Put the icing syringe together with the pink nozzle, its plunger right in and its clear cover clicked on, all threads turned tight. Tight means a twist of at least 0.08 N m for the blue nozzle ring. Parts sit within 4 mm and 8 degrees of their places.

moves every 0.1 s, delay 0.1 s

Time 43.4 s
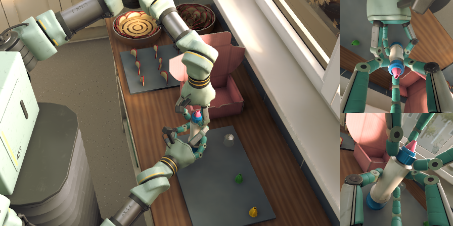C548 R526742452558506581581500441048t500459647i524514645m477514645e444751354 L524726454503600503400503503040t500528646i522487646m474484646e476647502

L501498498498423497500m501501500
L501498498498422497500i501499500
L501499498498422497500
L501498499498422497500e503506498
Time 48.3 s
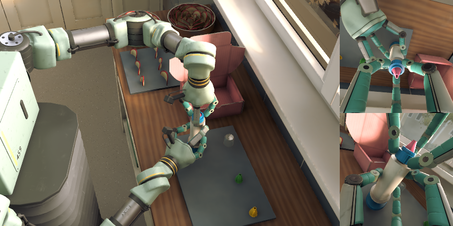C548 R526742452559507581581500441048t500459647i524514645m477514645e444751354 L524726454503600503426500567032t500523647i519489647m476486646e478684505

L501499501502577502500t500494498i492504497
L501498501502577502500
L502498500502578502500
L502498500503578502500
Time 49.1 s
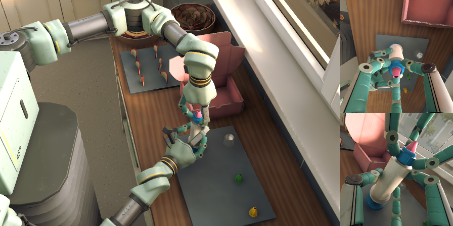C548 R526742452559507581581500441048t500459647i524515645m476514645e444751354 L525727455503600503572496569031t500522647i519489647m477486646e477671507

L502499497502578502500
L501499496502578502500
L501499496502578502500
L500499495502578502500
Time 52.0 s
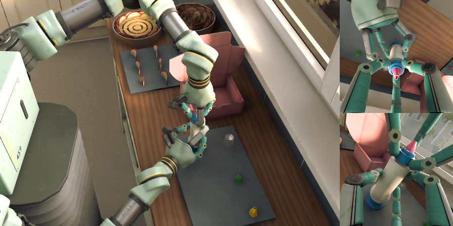C548 R526742452558507581581500441048t500459647i524515645m476514645e444751354 L524727454503600503407502538031t500522646i519489646m476486646e476647502

L499498499500498500500t500502500i501499500m499499500
L499499499500498500500t500503500i503499500m498499500
L499499499500486499500t500503500i503498500m497498500
L499499498499465499500
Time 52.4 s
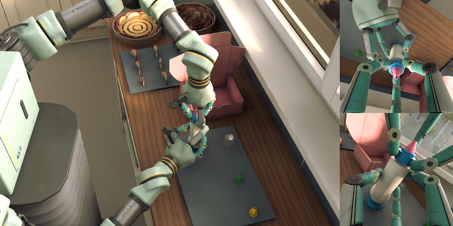C548 R526742452558507581581500441048t500459647i524515645m476514645e444751354 L524727454503600503407501536035t500524646i520488647m475486646e476647502

L499499497499444498500t500503500i503498500m500500499
L500499497498431498500m502501500
L500499497498425498500t500502500
L500499497498423497500
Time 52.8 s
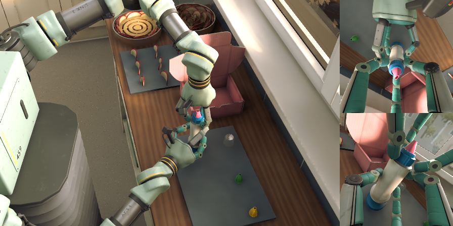C548 R526742452558506581581500441048t500459647i524515645m476514645e444751354 L524727454503600503400503501040t500527647i523486647m473485646e476648502

L501498498498422497500i501500500
L501498499498422497500m501501500
L501498499498422498500
L501498499498422497500m501502500
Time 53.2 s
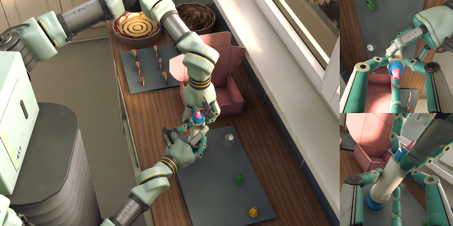C548 R526742452558506581581500441048t500459647i524515645m476514645e444751354 L524727453503600503438504422042t500528647i524486647m475485647e477650502

L501499499498422497500m502502500
L501499500498422497500e502506499
L501499500498422497500
L501498501497422497500
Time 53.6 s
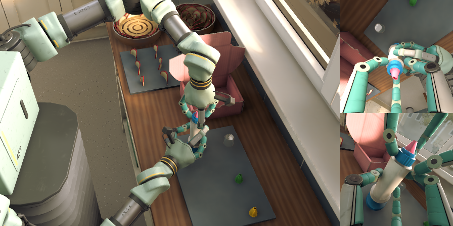C548 R526742452558506581581500441048t500459647i524515645m476514645e444751354 L525727453503600503515503401041t500528647i525486647m475485647e477652503

L500498501497422497500m501502499
L500499501497422498500m501501499
L499499502498422498500
L499498502498422498500m500499500
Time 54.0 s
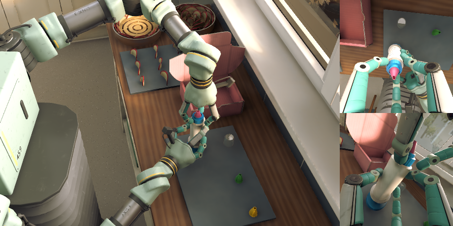C548 R526742452558506581581500441048t500459647i524515645m476514645e444751354 L525727454503600503583499444040t500528647i525486647m476486646e477654504

L498499502498422498500
L498499501498422498500
L497499501498422498500m499500500
L497498500498422498500
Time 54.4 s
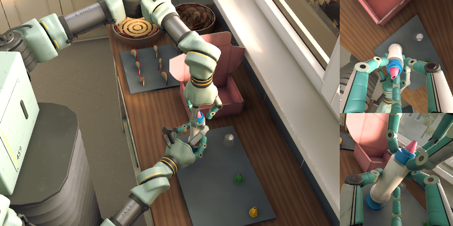C548 R526742452558506581581500441048t500459647i524515645m476514645e444751354 L525727455503600503597497522040t500528647i525486647m476486646e477657505

L496498500498422497500
L496498500498422497500
L496499499498422497500
L497499499498422498500
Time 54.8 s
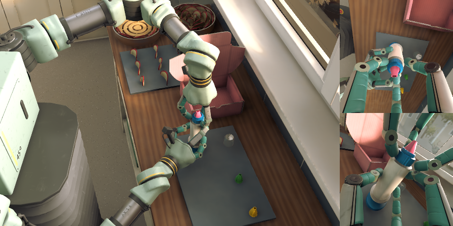C548 R526742452558506581581500441048t500459647i524515645m476514645e444751354 L525727455503600503550496587041t500528647i525486647m475486646e477661506

L497499498498422498500
L497499498498422498500
L498499497498424498500
L497499497498428498500
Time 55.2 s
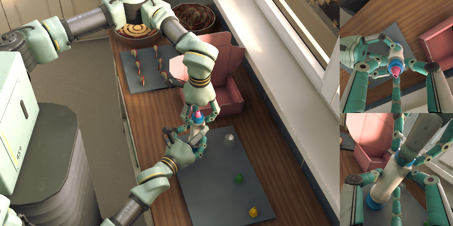C548 R526742452558506581581500441048t500459647i524515645m476514645e444751354 L524727455503600503470498595041t500528647i525486647m475486646e477665507

L498498497498434498500e503523498
Re502499499 L499498497499444498500e503541495
L499499498499454498500e504555491
L499500498499461498500
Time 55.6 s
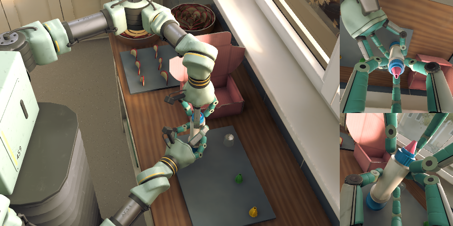C548 R526742452558506581581500441048t500459647i524515645m476514645e444751354 L524727454503600503415501552041t500528647i525486647m475486646e477671507

L499499499499464499500
L499498499499470499500
L499499499499480500500
hold
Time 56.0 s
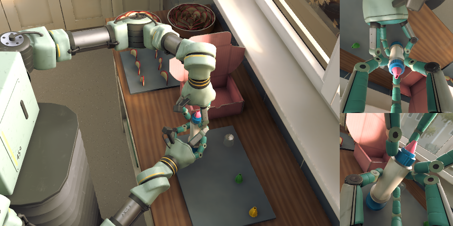C548 R526742452558506581581500441048t500459647i524515645m476514645e444751354 L524727454503600503401502515041t500528647i525486647m475486646e478687503

hold
hold
hold
hold
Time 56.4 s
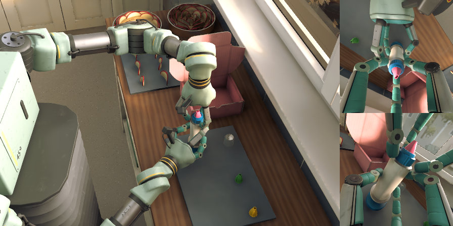C548 R526742452558506581581500441048t500459647i524515645m476514645e444751354 L524727454502600503400502506041t500528647i525486647m475486646e478690502

Lt500495500i495503500m504502500
L498498499500501499500
L498498499500502499500t500495500
L498499499500506500500t500495500i495503500m499499500
L499499500501524501500t500500499i495503500e501490502
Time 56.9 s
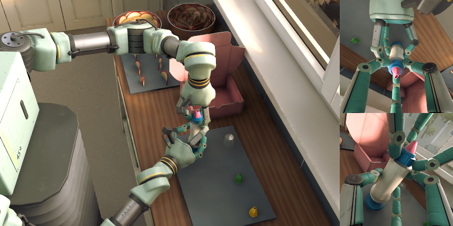C548 R526742452558506581581500441048t500459647i524515645m476514645e444751354 L524727454503600503400503507034t500524647i520488647m477486647e478690502

L499499500502545501500t500499499i498501499m502502499e501480505
L499498501502562502500t500496498i495503497m509505497
L499498501502570502500i497502498m507504498
L500498502502573502500i496503498m505502499
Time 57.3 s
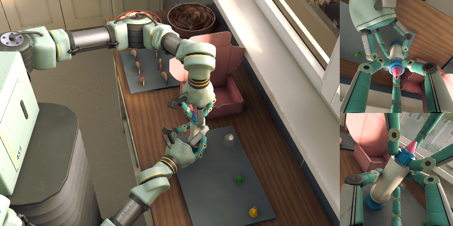C548 R526742452558506581581500441048t500459647i524514645m476514645e444751354 L524727454503600503413501550032t500523646i519489647m477487646e478686504

L500498501502574502500t500495499i495504498m505503499
L501498501502575502500i494505497m506503498
L501498501502575502500t500494498m507504497
L502499501502575502500i493505497
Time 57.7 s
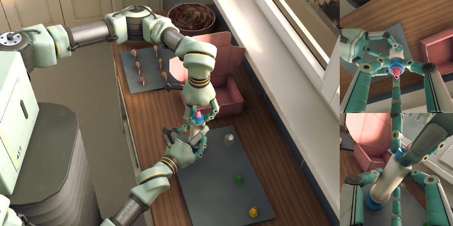C548 R526742452559507581581500441048t500459647i524515645m476514645e444751354 L524727455503600503474498597031t500523647i519489647m478487647e478680506

L502499500502575502500
L502498499502575502500
L502498499503575502500
L502498498503575502500
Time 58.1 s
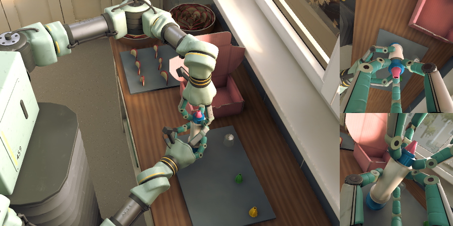C548 R526742452559507581581500441048t500459647i524515645m476514645e444751354 L524727455503600503550496586031t500522646i520489647m478487646e477674507

L502498498502575502500m505505498
L501498497502575502500
L501498497502575502500
L500498496502576502500
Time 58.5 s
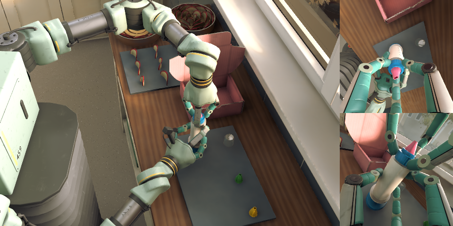C548 R526742452559507581581500441048t500459647i524515645m476514645e444751354 L525727455502600503597497525031t500522646i519489647m478487647e477669506

L500499496502576502500
L500499496502576502500
L499499496502575502500e502492495
L499499496502575502500
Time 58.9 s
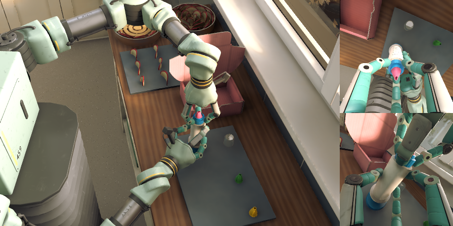C548 R526742452559506581581500441048t500459647i524515645m476514645e444751354 L525727454502600503585500448031t500522646i519488647m478487647e478664506

L498499496502575502500
L497499496502576502500i493507496
L497499496502576502500
L497499496502576502500
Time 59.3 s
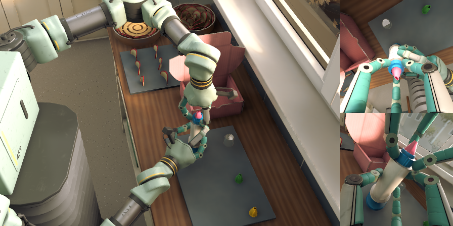C548 R526742452559506581581500441048t500459647i524515645m476514645e444751354 L525727454503600503523502403031t500522646i519489646m477487647e477661505

L496499497502576502500
L496499498502576502500
L496499499502575502500
L496499499502575503500
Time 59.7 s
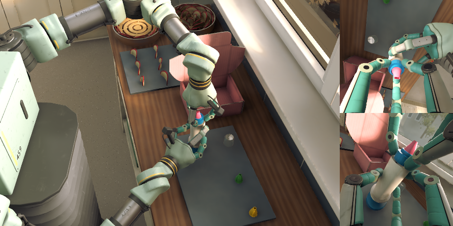C548 R526742452559506581581500441048t500459647i524515645m476514645e444751353 L524727453503600503446504416031t500522646i518489646m477487647e477657504

L497499500502575503500
L497499500502575502500
L498499501502572502500i495507497
L498499500502554501500
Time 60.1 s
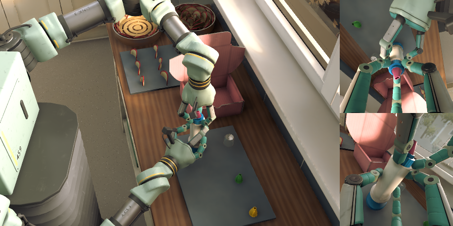C548 R526742452559506581581500441048t500459647i524514645m476514645e444751354 L524727454503600503402503479031t500522646i518488646m476489647e477654504

Ri497486496m501487497 L498499500m509501497
hold
hold
L499498500500502501500i496509497m510499497
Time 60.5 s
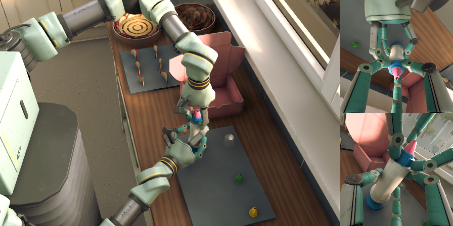C548 R526742452559506581581500441048t500459647i524514645m477514645e444751354 L524727454503600503401503515031t500522646i518488646m475490646e476653504

hold
hold
hold
Rt500518495i495494498m503495499 L498499499500500500500t500496499i497506498m507500498
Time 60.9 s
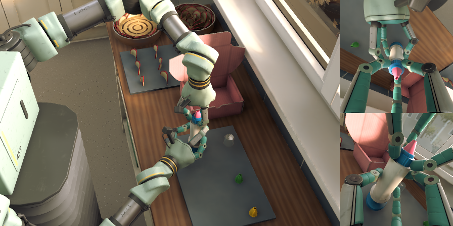C548 R526742452559506581581500441048t500459647i524514645m477514645e443751354 L524727454503600503401502516031t500522646i518488646m476490646e476653504

Rt500506499i499497500m500497500 L498499499500499499500t500499500i499502500m503500500
Rt500499500i501500500m499500500 Lt500501500i501500500m499500500
Rt500497500i502500500m497500500 L499497499500499500500t500502500i502499500m498499500
Rt500497500i503501500m496501500 L499491499t500504500i503499500m497498500
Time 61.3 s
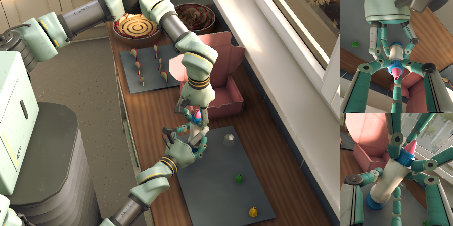C548 R526742452559506581581500441051t500457647i525516646m477515645e443751354 L524727454503600503401503515033t500523647i519487647m474490647e476653504

Rt500496500i504501500m495501500 L499482499500499500500t500505500i503498500m497497500
Rt500492499i515507500m486507501 L499468499500495499500t500509500i508496500m494494500
R498497498t500494500i513507501 L499456499499490497500m498496500
R494497493t500499500m489506502 L500449499499484496500m500497500
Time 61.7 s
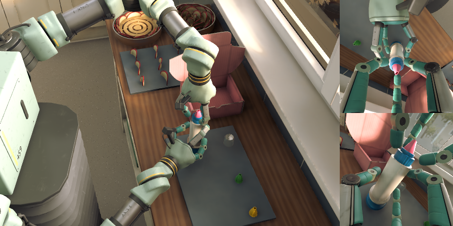C548 R526743452558506581581500441061t500453647i530517646m471517645e444751354 L524724454503600503401502514042t500528647i523486647m471487647e476651504

R489497485t500504500 L501446500499480495500t500502500i503499500
R481496473 L504446500498477495500
R473493462 L508449501498475495500
R467486455 L516462502497476495500
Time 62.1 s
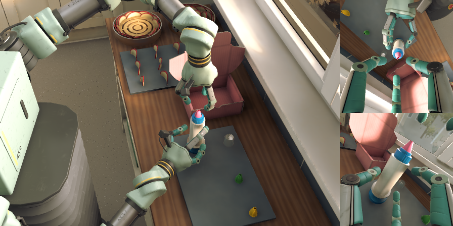C548 R523742447559506581581500441076t500453647i540523647m461523647e442752351 L525706454508600502401508492051t500533647i528483647m471484647e473642504

R465478452 L523480503497477496500
R468471456 L527504504497478496500
R473469463 L528524505497477496500
R480474473 L526538505496476495500
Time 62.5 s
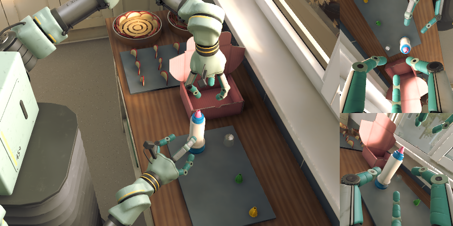C548 R513736433559506581581500441076t500454647i540523647m461523647e433755339 L532701455511599501406511467051t500533647i529483647m471484647e473640502

R486482482 L523545505496475495500
R492490490 L521548504495475494500
L519548504495475495500
L518549503495475495500
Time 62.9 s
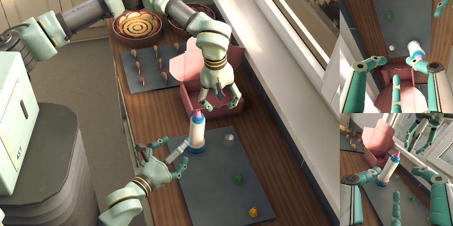C548 R509731428559506581581500441076t500454647i540523647m461523647e431755333 L540714457516599500419513443051t500533647i529483647m471484647e476649502

L517549503495475495500
L516550502494475495500
L515550502494475495500
L513549502494476495500
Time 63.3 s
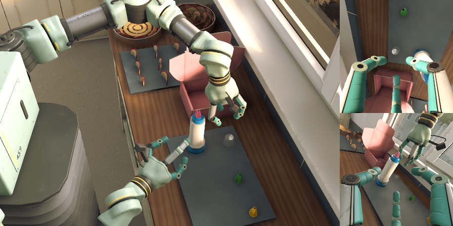C548 R509731427559506581581500441076t500454647i540523647m461523647e431755332 L545730458520598500437513423051t500533647i529483647m471484647e479659502

L512546502494477495500e504541498
L508537502495482496500e503534498
L505527501496488497500
L502515501
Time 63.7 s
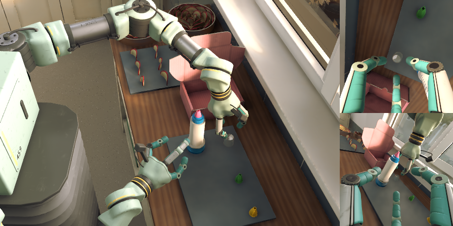C548 R509731428559506581581500441076t500454647i540523647m461523647e431755332 L549743458524597499455510411051t500533647i529483647m471484647e480671501

L500507500499497499500
hold
hold
hold
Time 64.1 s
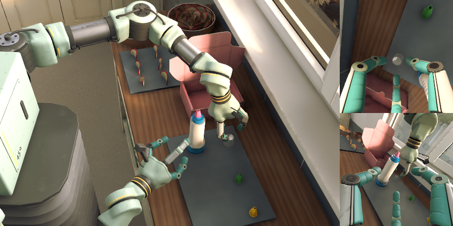C548 R509731428559506581581500441076t500454647i540523647m461523647e431756332 L550747458526597499461509408051t500533647i529483647m471484647e480674502

L501507500501500506500
L502515500501500512500
L504523500501500518500
L506526500501500521500
L505524499500500518500
